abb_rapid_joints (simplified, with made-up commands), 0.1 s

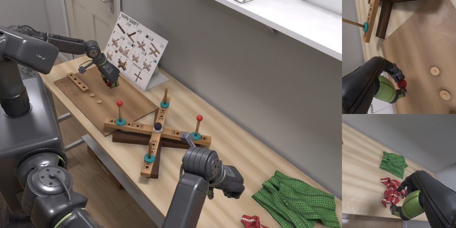R joints 69 72 -44 116 -109 89 -140, 460 -341 320, -1 0 -100, 100 -4 -1, 22, tips 15 21 124, 15 73 125, 7 44 74, -9 40 66, -21 39 59. L joints 54 89 -72 97 89 -47 -54, 414 517 100, 9 45 -89, -59 74 32, 19, tips 14 -28 125, 24 -62 126, 7 -62 125, -10 -42 57, -22 -41 52. Torso joints 452. Base. Camera 74 -659 1023, 39 63 -67, 89 -45 9
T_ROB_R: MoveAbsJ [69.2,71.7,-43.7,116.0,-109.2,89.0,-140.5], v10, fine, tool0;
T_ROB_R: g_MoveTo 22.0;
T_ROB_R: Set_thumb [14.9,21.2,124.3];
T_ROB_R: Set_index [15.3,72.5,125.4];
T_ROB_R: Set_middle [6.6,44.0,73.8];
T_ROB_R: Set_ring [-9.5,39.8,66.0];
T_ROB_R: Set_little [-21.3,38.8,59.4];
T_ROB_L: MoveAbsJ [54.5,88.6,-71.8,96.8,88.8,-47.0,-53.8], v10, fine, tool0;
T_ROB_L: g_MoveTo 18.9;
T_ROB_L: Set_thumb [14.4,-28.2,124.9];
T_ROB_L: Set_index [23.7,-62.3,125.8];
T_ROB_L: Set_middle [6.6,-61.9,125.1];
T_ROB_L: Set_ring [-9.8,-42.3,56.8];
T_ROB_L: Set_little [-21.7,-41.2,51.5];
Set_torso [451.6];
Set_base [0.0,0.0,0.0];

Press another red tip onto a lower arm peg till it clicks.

T_ROB_R: g_MoveTo 21.6;
T_ROB_R: Set_thumb [15.5,21.6,124.4];
T_ROB_R: Set_index [15.2,72.7,125.4];
T_ROB_R: Set_middle [6.6,44.1,73.7];
T_ROB_R: Set_ring [-9.5,39.8,66.1];
T_ROB_R: Set_little [-21.5,38.9,58.8];
T_ROB_L: MoveAbsJ [53.2,91.3,-72.3,96.2,90.9,-44.4,-47.6], v150, fine, tool0;
T_ROB_L: g_MoveTo 4.1;
T_ROB_L: Set_thumb [15.4,-36.2,123.3];
T_ROB_L: Set_index [23.5,-57.4,123.5];
T_ROB_L: Set_middle [6.5,-58.8,124.0];
T_ROB_L: Set_ring [-10.1,-41.9,56.5];
T_ROB_L: Set_little [-21.0,-41.3,52.2];
Set_base [0.0,-0.1,0.0];
